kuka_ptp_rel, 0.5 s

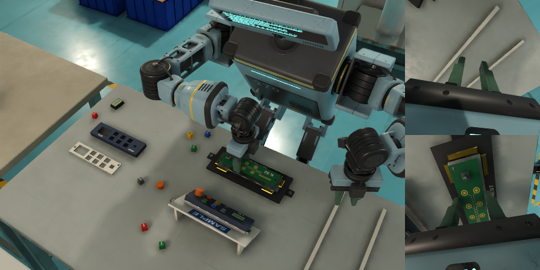R joints 128 10 -85 103 96 -95 3, 426 22 45, -1 -1 -100, -100 0 1, 46. L joints 148 65 -95 112 -74 102 -103, 453 339 129, -1 0 -100, -49 87 0, 30. Torso joints 315. Base. Camera 1125 365 1042, -55 -38 -75, -54 84 -3

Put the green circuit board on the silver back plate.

R: PTP_REL {A1 -1.30, A2 0.07, A3 -0.96, A4 0.42, A5 -1.50, A6 0.91, A7 0.19}
R: GRIP(36.6)
